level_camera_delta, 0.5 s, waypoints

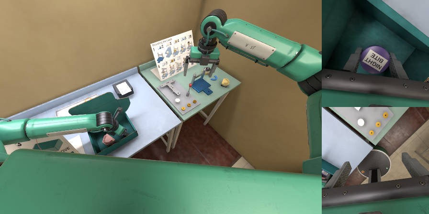R 179 375 458, 0 100 0, 100 0 -8, 110. L -241 696 297, 12 98 17, 84 -1 -53, 57. Base. Camera 718, 0 82 57, 100 0 0

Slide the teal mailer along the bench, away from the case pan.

R500500500 L500502500499501500515 B500500500
